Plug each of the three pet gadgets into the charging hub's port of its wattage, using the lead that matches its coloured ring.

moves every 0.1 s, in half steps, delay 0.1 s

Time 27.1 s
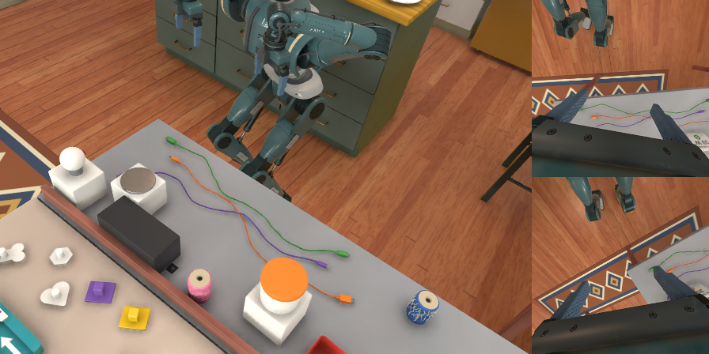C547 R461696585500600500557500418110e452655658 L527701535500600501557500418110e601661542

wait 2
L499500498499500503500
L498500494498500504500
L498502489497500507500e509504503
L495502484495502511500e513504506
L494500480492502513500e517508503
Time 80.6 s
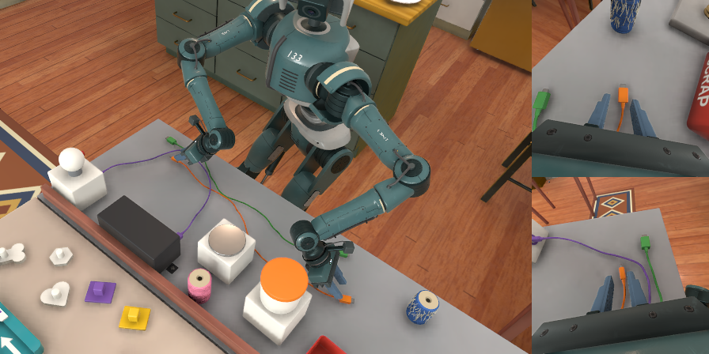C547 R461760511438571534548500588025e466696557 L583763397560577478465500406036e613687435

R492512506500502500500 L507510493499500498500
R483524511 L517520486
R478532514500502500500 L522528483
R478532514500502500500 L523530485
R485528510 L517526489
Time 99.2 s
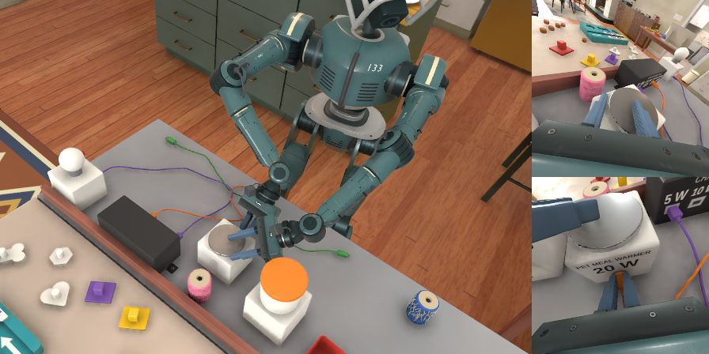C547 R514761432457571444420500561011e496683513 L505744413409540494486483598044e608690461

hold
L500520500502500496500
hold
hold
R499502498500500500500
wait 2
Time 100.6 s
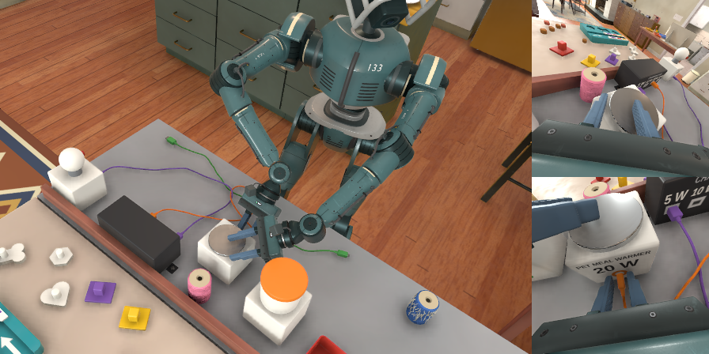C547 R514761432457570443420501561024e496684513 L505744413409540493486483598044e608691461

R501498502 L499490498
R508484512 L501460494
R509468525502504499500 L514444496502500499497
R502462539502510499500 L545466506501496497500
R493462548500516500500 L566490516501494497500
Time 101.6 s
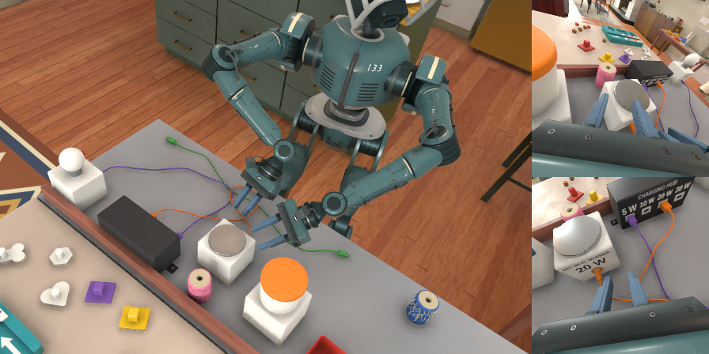C547 R510749450447572454435501576027e489675520 L522737417416548475463483591042e633676452

R447498587502542499500e470498534 L566518516506428484500e515524497
R438500598503548498500e464500543 L568520520507420486500e485512503
R430502608503552498503e459502554 L572524522508414487500e459510503
R425506615501556497500e457504562 L578530523508408490496e440514511
R424508613501556497500 L580532524506404491500
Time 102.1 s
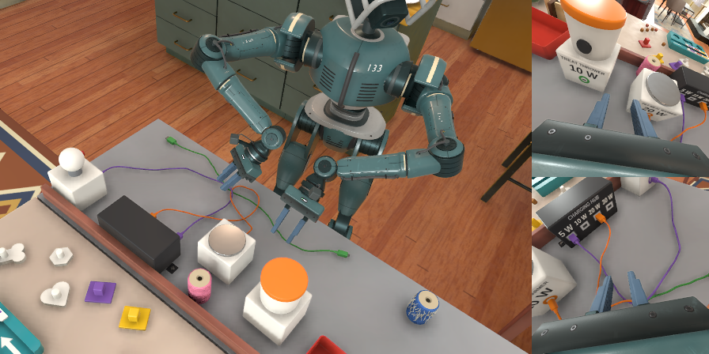C547 R495749475435573480471500596029e480675531 L540741422456561434413488547038e635683451

R424510610502554496500 L580532524506402491500
R426512609502554496500 L580534524507402493500
R425516607501556497500e467510581 L580536524508402494496e438522522
R425516607502554499503e474510584 L580538524508402494500e442492524
R424520606501554497500e477514589 L579536522508402497500e448480520
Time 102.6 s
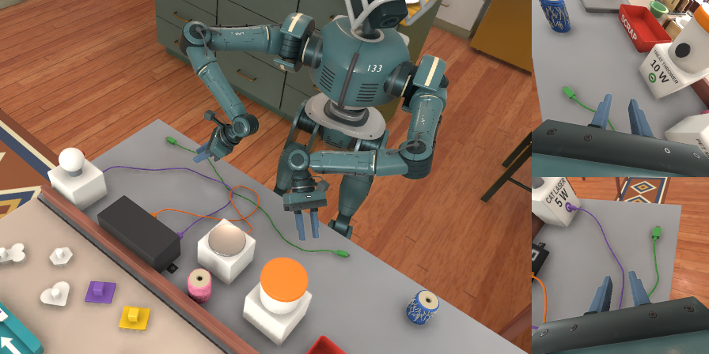C547 R474752505436576515523500597030e469677552 L562750428526567430408494460030e619691455

R422524607499554498500e484518592 L576536521510404501500e468490514
R432528593500542500500e490522583 L568534515508420502500e493508504
R449528567500520500500e495526565 L556534509507446503500e513520494
R468520538500506500500e499518542 L538528503504472502500
R486508514 L517512501
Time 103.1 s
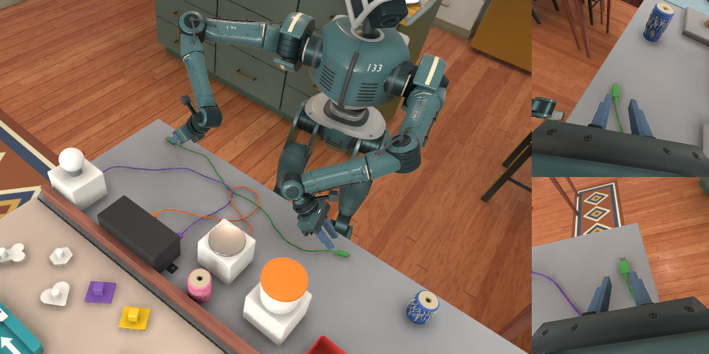C547 R455759531448577538559500581033e466683575 L581759433566570472461500408030e614690458

L503502501500498500500
L500502500
hold
L500500500
hold
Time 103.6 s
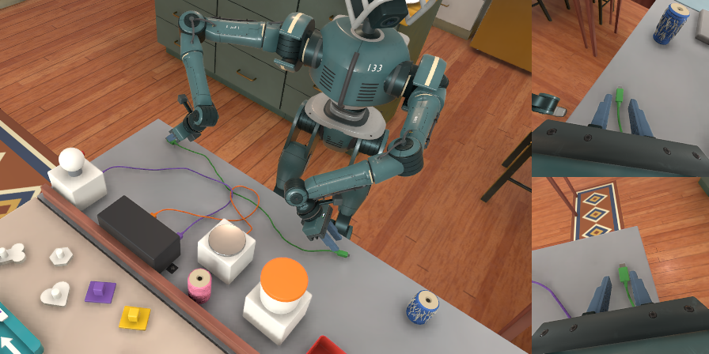C547 R453760533448577538559500581033e466684577 L584761433567571476466500406030e615691457

R502502499
hold
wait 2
R494512506 L509512496
R490526514500502500500 L521524491
R486536519500504500500e501520509 L527532490e508508494
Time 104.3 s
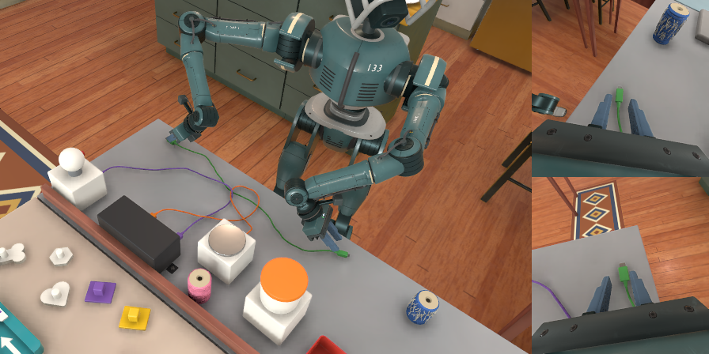C547 R453761533448577538559500581033e466684577 L584762433566571476466500406030e616692457

R485536517e500522507 L529534490500502500500e517514493
R489530512500502500500 L520528494e518518495
R494520506 L509520496
L503510498
hold
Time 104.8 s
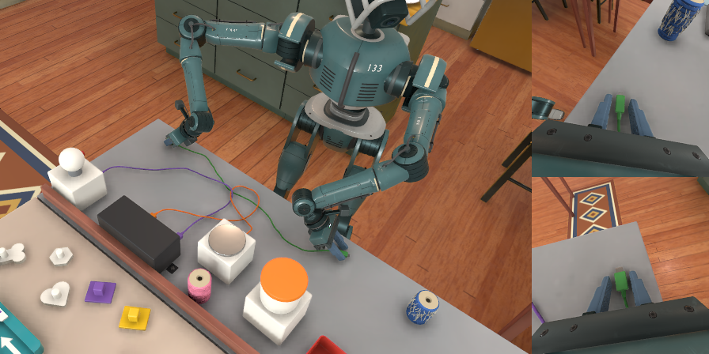C547 R450768536449577539561500579033e466687578 L590769431566571475465500406030e619695456

hold
L502504499500500500470
R499506503502500499475
hold
hold
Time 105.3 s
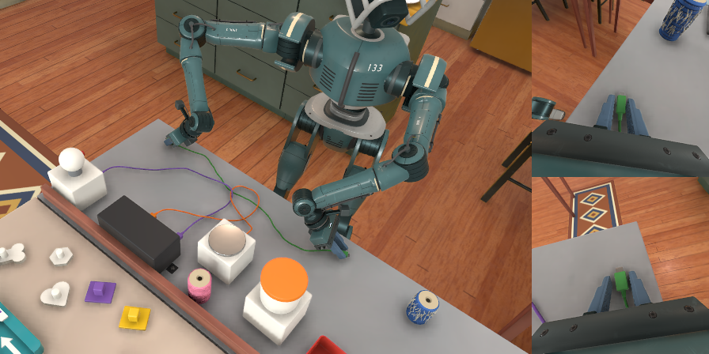C547 R450768536449577539561500579026e466687578 L590769432566571476465501406016e620695456

L499504496
hold
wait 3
R499484503 L499496496498502501500
R501462494502496499500 L499488496498508501500
R510450453500476500500 L501480497500520500500
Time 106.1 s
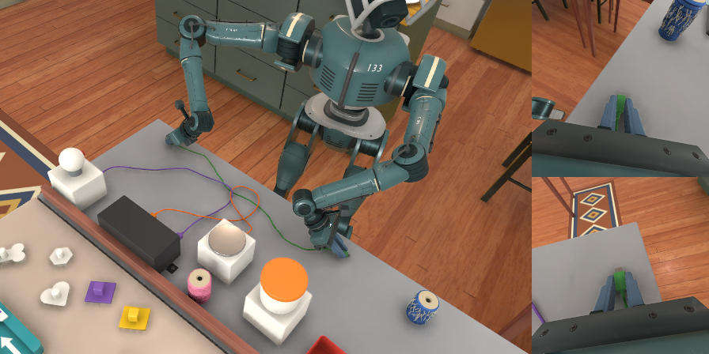C547 R450767536449577539561500579018e466687579 L590769431566571475465500406014e620695456

R521450412500452500500 L500478500500532500500
R525464385500440500500 L500478500500542500500
R525480378500438500500e502486441 L500476500500546500500
R525490378500436500500e506484436 L500476500500544500500
R524494376499436498500 L501480502499540498500
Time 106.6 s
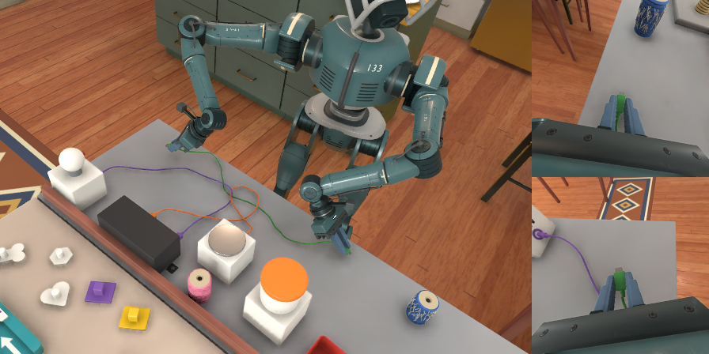C547 R455757514438577516523499597018e466684570 L590763431555571456437500422014e626687453

R524498374499434498500 L501486502501530497500
R522500370497434499500 L498490501502520499500
R522504373497434499500e511496455
R520506374499436498500e512494456 L500500500500502500500
R514506380499440498500e513496458
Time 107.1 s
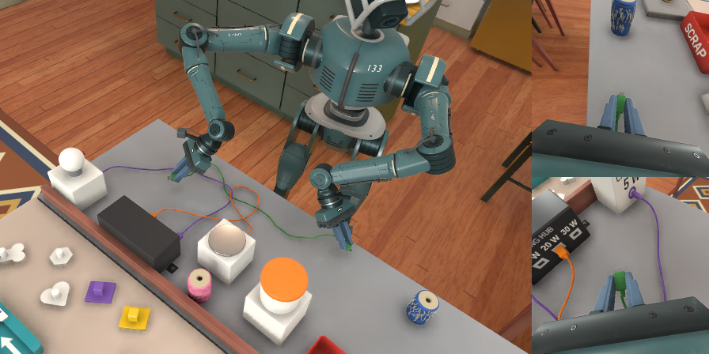C547 R461756479440577477463499593018e468682555 L590760431543571444420500440014e631682452

R510508388499442498500
R507510397497448499500
R502512408497456499500
R493512428500474500500
R489510447500490500500
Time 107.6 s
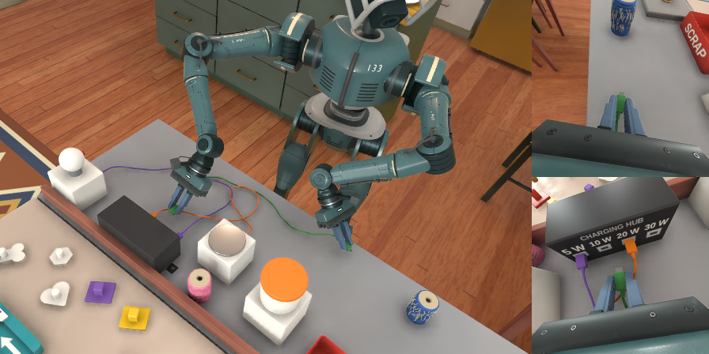C547 R464758450459577450422500563018e472683543 L590760431543571444420500440014e631682452

R491508472
hold
hold
hold
hold
